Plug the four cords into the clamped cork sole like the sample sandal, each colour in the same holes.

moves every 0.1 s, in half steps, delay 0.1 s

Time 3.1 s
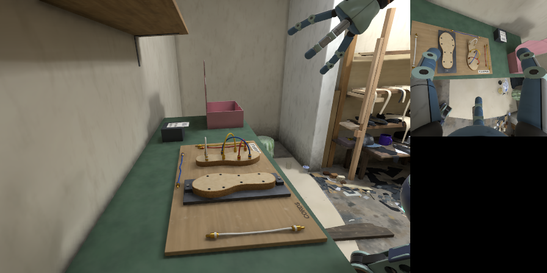C521 R568498394434565536542492590142t500418647i571541647m429541647e686433336

hold
B501499503
B503495511
B506489523
B509483535
B513479545
B516475554
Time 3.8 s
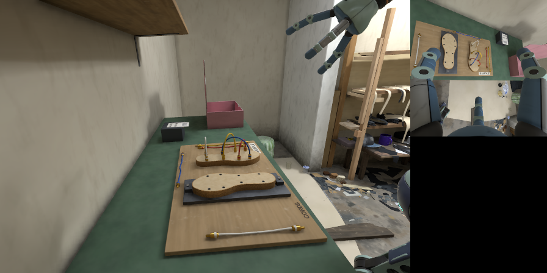C521 R567498394432565532536492593142t500418647i571541647m429541647e688433343

B518472561
B519469568
B521467574
B522466575
B523465577
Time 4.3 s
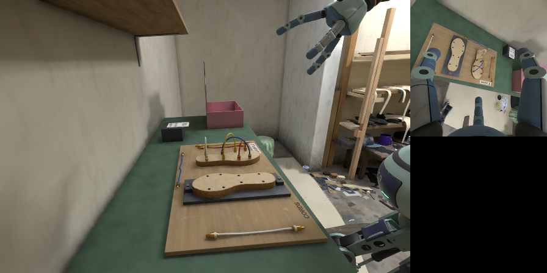C521 R561498392425565513510492599142t500418647i571541647m429541647e690433378

B522466576
B521467574
B520469570
B519471564
B517474557
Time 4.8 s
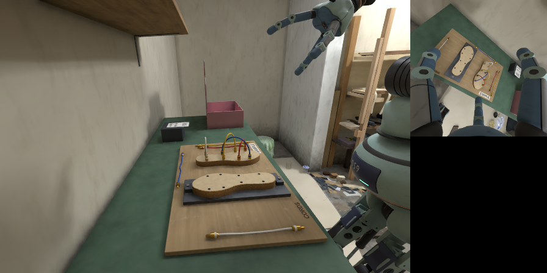C521 R555498388425565492483492598142t500418647i571541647m429541647e683433410

B514478549
B510482540
B507487528
B504493516
hold
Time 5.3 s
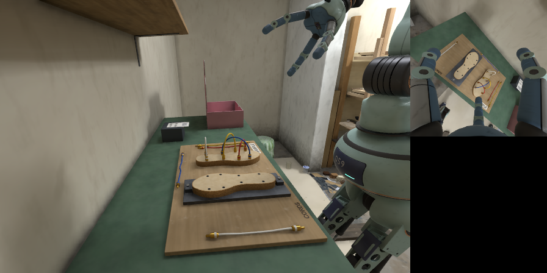C521 R552498385427565480468492594142t500418647i571541647m429541647e677433424

hold
hold
hold
hold
hold
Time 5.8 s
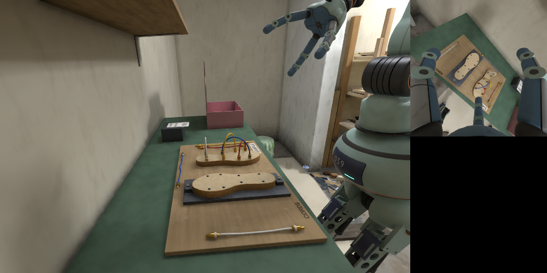C521 R552498384427565480467492594142t500418647i571541647m429541647e677433424

hold
R489510511496508496500t500508500i493496500m507496500
R478520526491516491500t500512500i490494500m510494500
R465534539488524483500t500511500i490495500m510494500
R458546550484530477500t500509499i491495499m509495499
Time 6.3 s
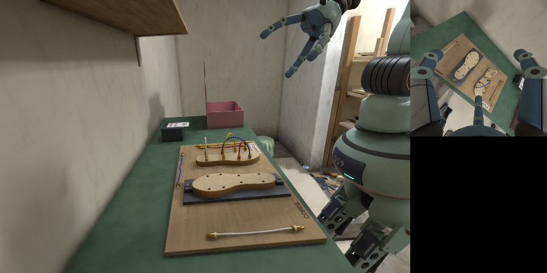C521 R550500387428567482473496596133t500425647i565537647m435537647e675432421

R455554556480534478500t500506500i491495500m509495500
R453558562478536478500t500505500i491494500m509495500
R454560566474538478500t500505500i490494500m510494500
R454562568472538480500t500507500i490494500m510494500
R456562570473536484500t500508500i490494500m510494500
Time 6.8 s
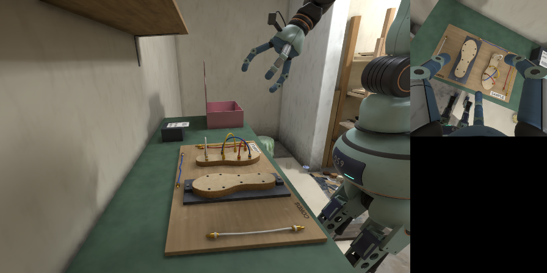C521 R538515402439578488505519598104t500436647i551529647m449529647e654426409

R458562568471536487500t500508500i490494500m510494500
R460562568469536489500t500508500i490494500m510494500
R460564570469536491500t500508500i490494500m510494500
R462566570467536495500t500509500i489494500m511494500
R462566568468536497500t500511500i489494500m511494500
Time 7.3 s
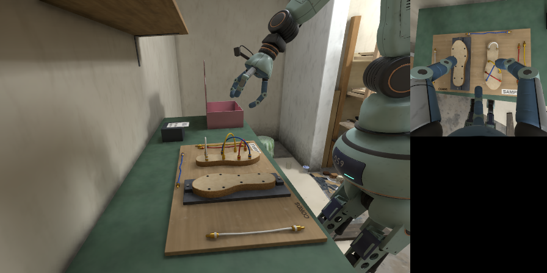C521 R525534423445582482542545578071t500450647i535520647m465520647e621428413

R464568567470536501500t500512500i490494500m510494500
R464568565470536503500t500512500i495497500m505497500
R465570563472536506500t500512500i496498500m504498500
R465572561475536508500t500503499i497499499m503499499
R467576561477536508500t500510497i485491494m515491494
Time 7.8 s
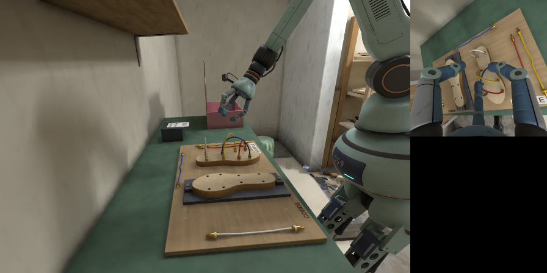C521 R515553441437574479562565544042t500468647i524514647m476514647e598439428

R467578559479538510500t500505500i499500500m501500500
R469584555483538510500t500503501
R470584551489536509500t500499500i503502501m497502501
R475578540493534507500t500501501i504502501m496502501
R481566530494528505500
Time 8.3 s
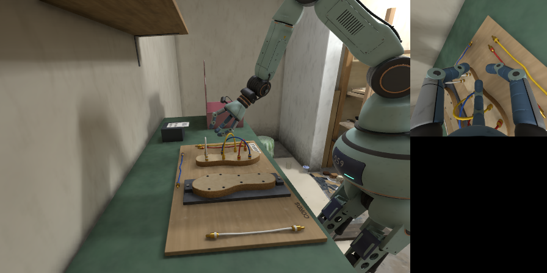C521 R507573456426567489565574513035t500472646i521512646m479512646e584453439

R489546517498520504500t500501501
R497528508500512502500
R498514502500506500500
R500504500
hold
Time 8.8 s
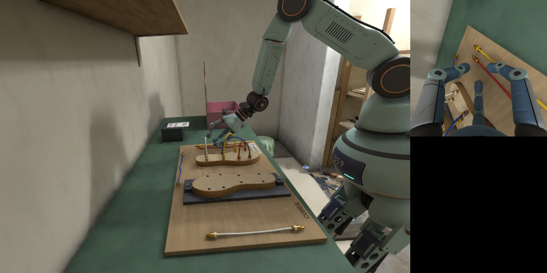C521 R504584462424565500565576500037t500473647i523513647m477513647e576462442

hold
hold
R477512494499502494500t500506500i496497500m504497500
R457522490501502486500
R459526492t500506500i496497500m504497500
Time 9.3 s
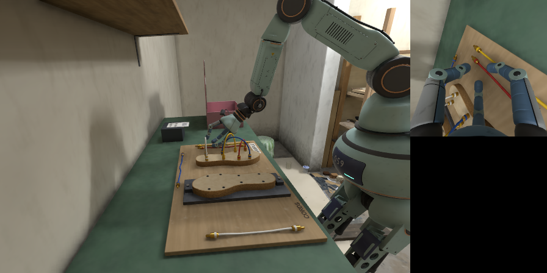C521 R501586461426567500567574499033t500476647i522512647m478512647e575463441

R470524497t500506500i495498500m505498500
R480520500t500506500i495498500m505498500
R486512501t500506500i495498500m505498500
R492512501t500506499i496498500m504498500
Rt500506500i496499501m504499501
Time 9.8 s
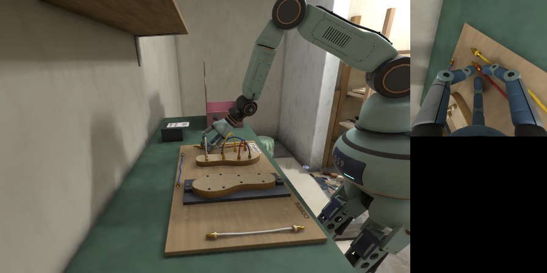C521 R495591460428569501569572500013t500486647i514506646m486506646e570468440

R496510498t500505500i496500501m504500501
R496510498t500505500i496501501m504500501
Rt500500499i495501501m504500501
Rt500500499i494500500m505500500
R498504498i494500500m505500500
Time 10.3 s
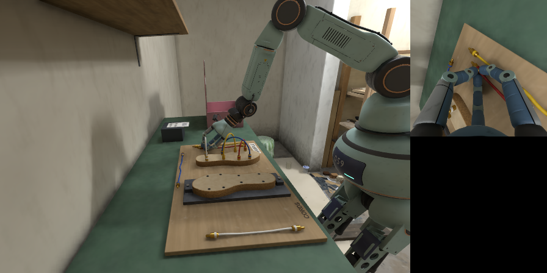C521 R495592460428569501569572500005t500489647i511503647m491503646e570469440

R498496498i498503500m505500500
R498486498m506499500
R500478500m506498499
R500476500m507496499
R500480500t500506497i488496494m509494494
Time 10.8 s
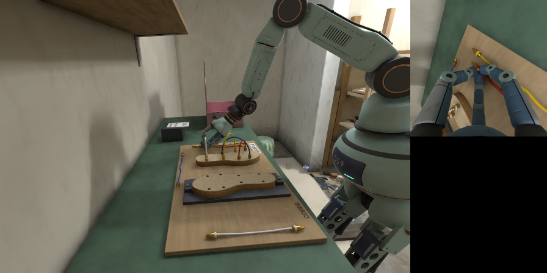C521 R494588460428569501569572500004t500489647i512504648m495504648e572466439

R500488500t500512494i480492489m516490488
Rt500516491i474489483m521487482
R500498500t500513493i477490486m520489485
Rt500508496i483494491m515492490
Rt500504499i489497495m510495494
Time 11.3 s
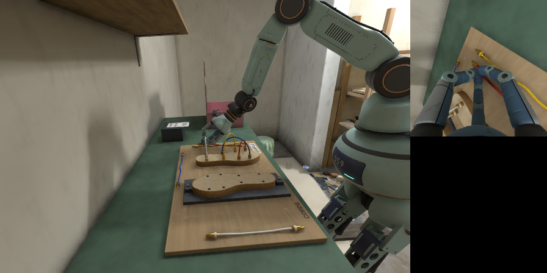C521 R494586460428569501569572500000t500492645i509502647m495502647e573464439

Rt500503499i490498495m509496495
R500498500i490497495
R502480500500494502500t500504498
R502458498502488504500
R503438494503478506500
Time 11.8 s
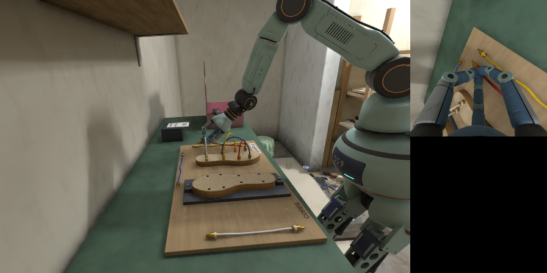C521 R495583460427569499568573502000t500492646i509503647m495503648e574463439

R505428486505468506500
R504426478506460503500
R506430471506456499500
R507436463510454495500
R506444455513454493500
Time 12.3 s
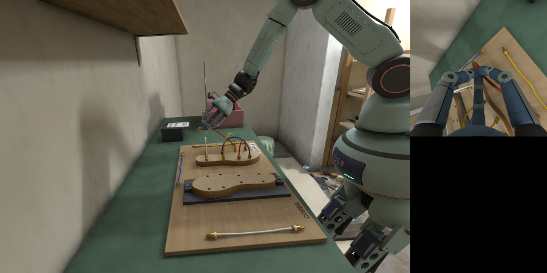C521 R497562452431569476561572532000t500492646i509503647m495503648e585451437

R503450446515454489500
R505458439519454486500
R506462429523456484500
R507468419525460484500
R504472407527462484500
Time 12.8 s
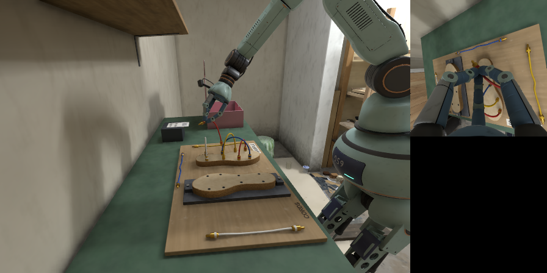C521 R498552437451580467551558564000t500492646i509503647m495503648e588446430

R503480401527464486500
R503488397527466486500
R501494396527466486500
R499504398527466484500
R499510402529464483500
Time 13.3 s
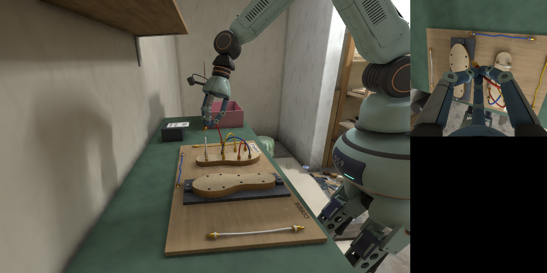C521 R500549407475594478529529591000t500492646i509503647m495503648e588443413

R498516410533464483500
R497520418535464483500
R493526422541466484500
R494528430545468486500
R495532438547472490500
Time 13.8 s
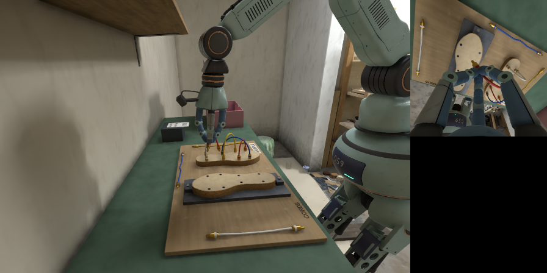C521 R499555386493599509500491600000t500492646i509503647m495503648e579452397

R495538442549474492500
R493546446552476495500
R494552450552476497500
R495550460546480500500
R495546470538486503500
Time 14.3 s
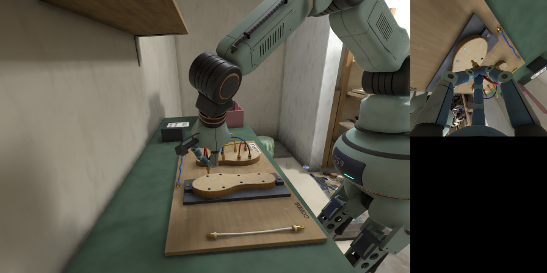C521 R497566374492587548479452585000t500492646i509503647m495503648e571467380

R498538480526490504500
R499530486516494503500
R499516492508496501500
R500508496504498500500
hold
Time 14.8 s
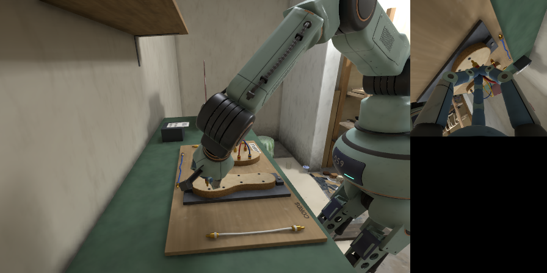C521 R496573370487577563475436573000t500492646i509503647m495503648e568480369

hold
hold
hold
hold
hold
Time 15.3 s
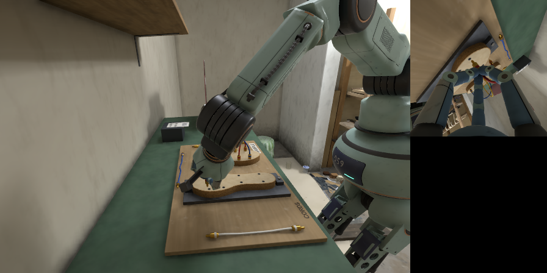C521 R496573370487577563475436573000t500492646i509503647m495503648e568480369

hold
hold
hold
hold
hold
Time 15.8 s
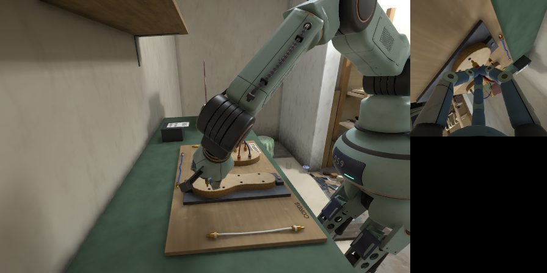C521 R496573370487577563475436573000t500492646i509503647m495503648e568480369

hold
hold
hold
hold
hold
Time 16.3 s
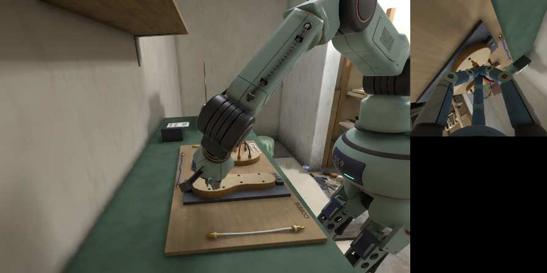C521 R496573370487577563475436573000t500492646i509503647m495503648e568480369

R502504502506500499500
R504510502510500499500
R504512502510500499500
R504510504510500499500
R502510504
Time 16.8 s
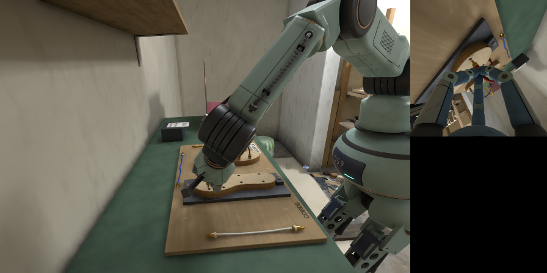C521 R497575371488572568474431568000t500492646i509503647m495503648e567483367

R500510500
R500510500
R502512500496500500500
R500512500490500499500
R500512502486500497500
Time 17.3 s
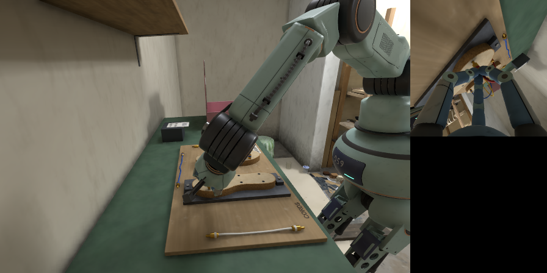C521 R497578371488574566474433570000t500492646i509503648m495503648e567484367

R500514502488500497500
R500518500490500497500
R500522500
R500522500
hold
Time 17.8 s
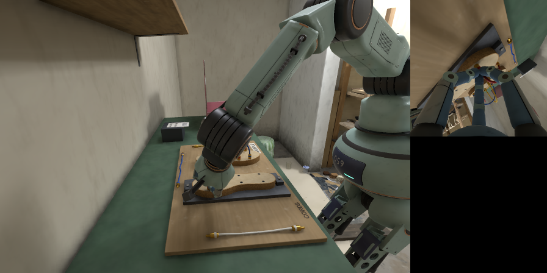C521 R497580370489578561473438574001t500493645i509506648m495505648e567483369

hold
R500506502
R500496504
R500494504
R500496500
